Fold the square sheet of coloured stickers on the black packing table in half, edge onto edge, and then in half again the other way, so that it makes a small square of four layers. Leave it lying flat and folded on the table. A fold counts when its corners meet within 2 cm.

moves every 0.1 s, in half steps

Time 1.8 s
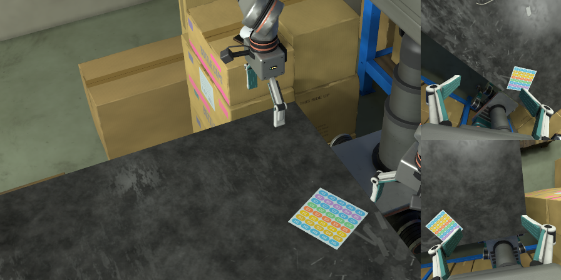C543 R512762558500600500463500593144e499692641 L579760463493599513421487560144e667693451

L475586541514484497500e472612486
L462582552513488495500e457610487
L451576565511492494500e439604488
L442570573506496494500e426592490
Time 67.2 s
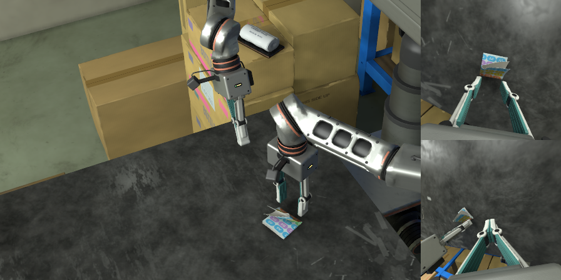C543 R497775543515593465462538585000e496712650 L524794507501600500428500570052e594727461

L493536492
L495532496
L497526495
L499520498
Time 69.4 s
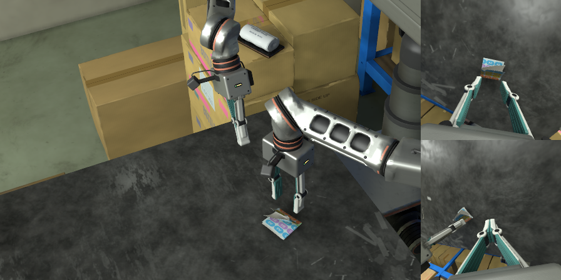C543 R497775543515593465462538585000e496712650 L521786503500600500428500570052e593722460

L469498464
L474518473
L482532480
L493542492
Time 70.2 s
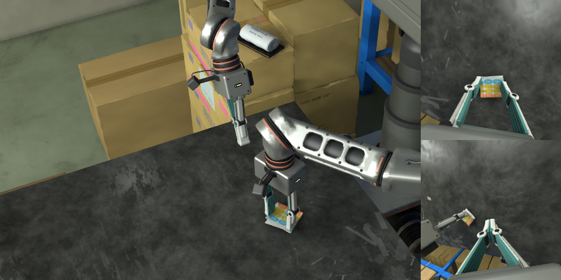C543 R497775543515593465462538585000e496712650 L517796499501600500428500570052e593728462

L497532495
L496526497
L496520497
hold
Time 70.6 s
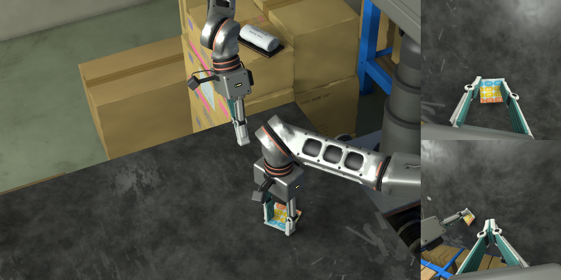C543 R497775543515593465462538585000e496712650 L516800499500600500428500570052e593731463

hold
hold
L502508499500500500493
L502506499
L502504499500500500490
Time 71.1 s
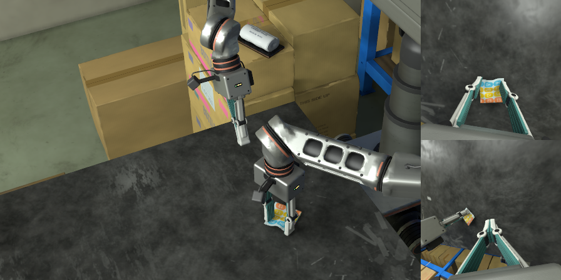C543 R497775543515593465462538585000e496712650 L516800499500600500428500570045e593731463

hold
L502502499500500500497
L502500499
L500498500
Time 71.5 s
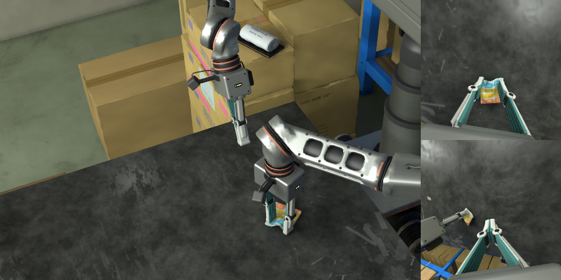C543 R497775543515593465462538585000e496713650 L517800499500600500428500570040e593731463

L500488500
L501474502
L505458504
L509448509500500500521
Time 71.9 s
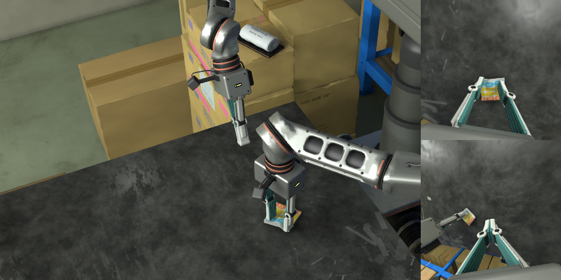C543 R497775543515593465462538585000e496712650 L517797499500600500428500570039e593729462

L514442513
L517444518499500498540
L520452521499500498540
L520464521499500498533
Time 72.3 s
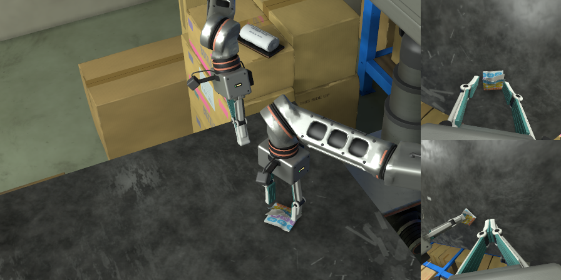C543 R497775543515593465462538585000e496712650 L519787501500600500428500570078e593723461

L515480515
hold
hold
hold
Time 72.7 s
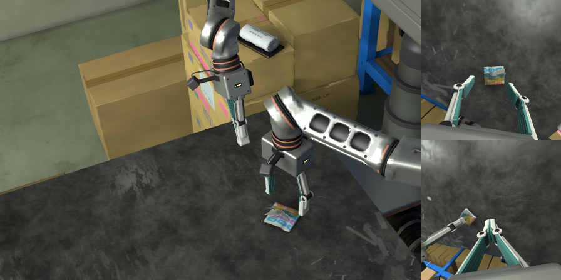C543 R497775543515593465462538585000e496712650 L521785503500600500428500570086e593722460

hold
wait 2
L499502510500490500466
L497506520500480500500
L495512525500474500500
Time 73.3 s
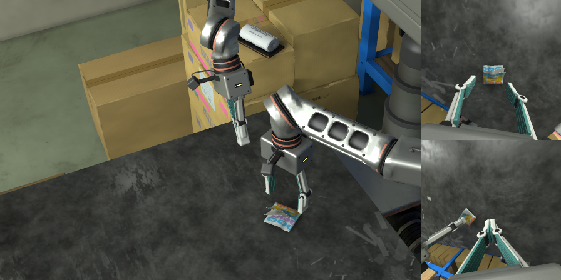C543 R497775543515593465462538585000e496712650 L521785505500600500424500565070e593722461

L496518523500472500500
L498524517500470500500
L499530510501472502500e498518505
L497538504501478502500e503526505
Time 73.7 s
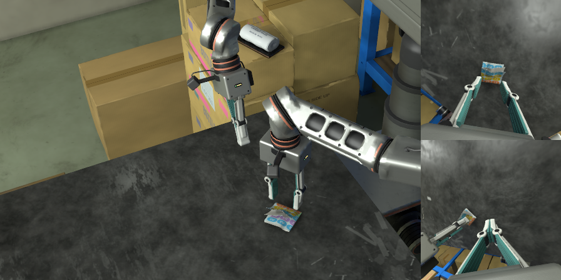C543 R497775543515593465462538585000e496712650 L520789508500600500415500552052e591723462

L497546495e506532506
L495546491500496500500
L495542491
L496534493
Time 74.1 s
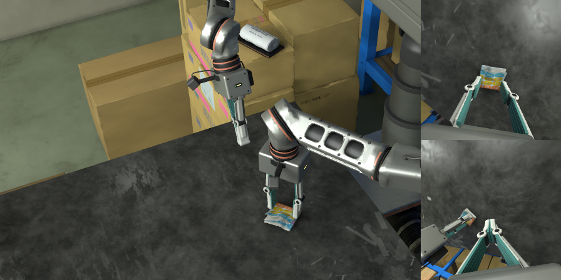C543 R497775543515593465462538585000e496712650 L520797507500600500413500549052e592727463

L498528496
L498522496
L500518500
L500512500
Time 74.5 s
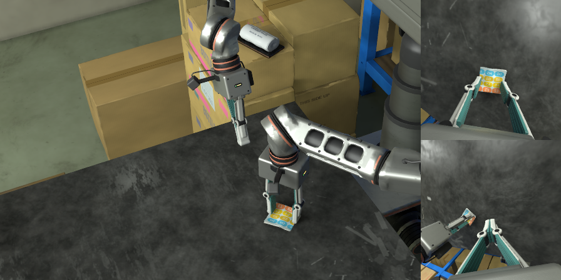C543 R497775543515593465462538585000e496712650 L519800506500600500413500549052e592729463

hold
hold
L502508499500500500493
L502506499
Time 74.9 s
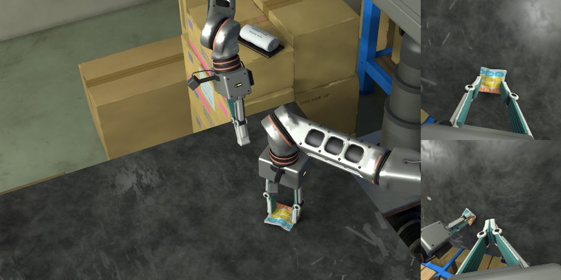C543 R497775543515593465462538585000e496712650 L519800506500600500413500549045e592730463

L502506499500500500490
L502504499
hold
L502502499
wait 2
L500492500
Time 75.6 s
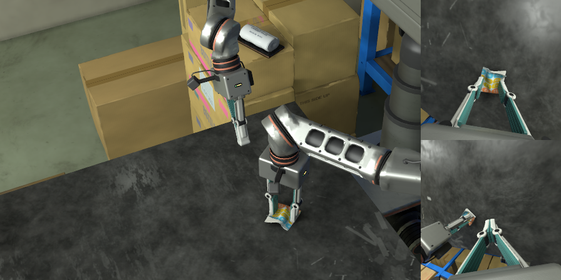C543 R497775543515593465462538585000e496712650 L520800506500600500413500549040e592729463

L500478500
L501462502
L503448505
L504440507
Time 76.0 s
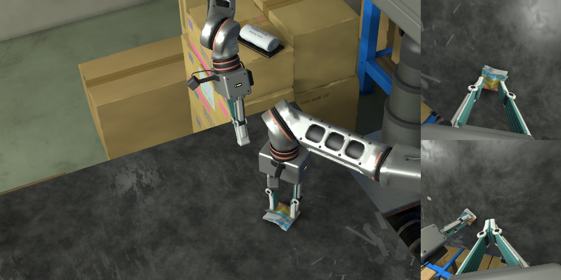C543 R497775543515593465462538585000e496712650 L520795507500600500413500549040e592727462

L504438507500500500521
L504448507
L504462507
hold
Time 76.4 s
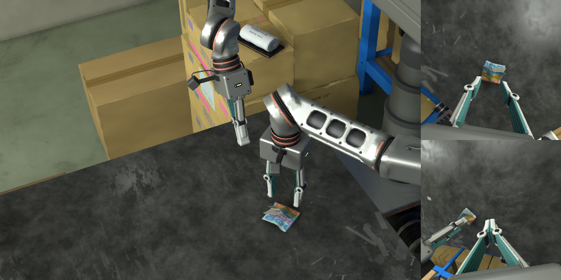C543 R497775543515593465462538585000e496712650 L520786508499600500413499549061e591721461

hold
hold
hold
hold
hold
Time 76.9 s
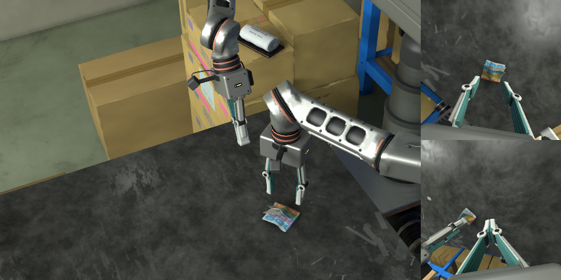C543 R497775543515593465462538585000e496712650 L520785508500600500413500549061e591720461

L500500500500544500500
L500500500499588498500e501526506
L500500500499622498500
L500500500500634500500
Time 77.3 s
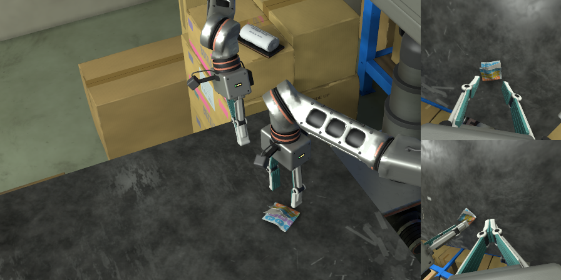C543 R497775543515593465462538585000e496712650 L520785508500600500445500583061e591723462

L500500500500638500500
L500500500500640500500e502534508
L500500500500640500500
L501502502500634500500
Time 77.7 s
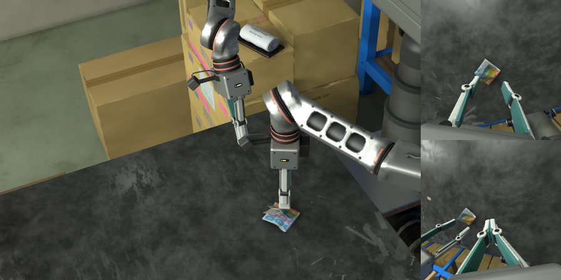C543 R497775543515593465462538585000e496712650 L521785508500600500520500598061e591729463

L506514515498596501500
L508526527495554503500e499534514
L504538520e499534514
L497542504e502532512
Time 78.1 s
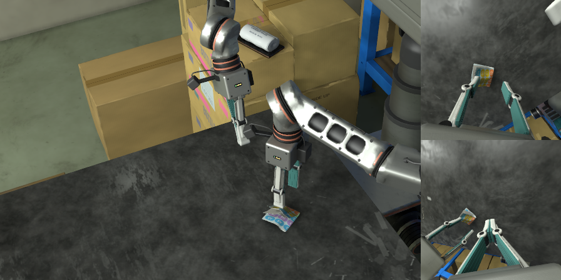C543 R497775543515593465462538585000e496712650 L521789511499600499551502586061e591734465

L492542486e506528511
L489540481e507526508
L489538481500500500500e507526508
L491538484
